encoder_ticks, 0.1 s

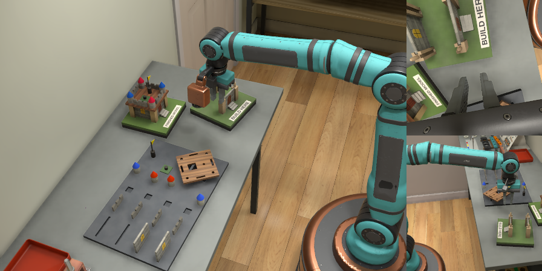R joints 22 3 97 0 80 -85, 636 -238 139, 0 0 -100, -89 45 0, 22. Camera 491 995 1214, 11 -69 -71, -99 -12 -4
2304,2077,3152,2048,2960,1076,22

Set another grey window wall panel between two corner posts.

2229,2078,3158,2053,2953,1138,22
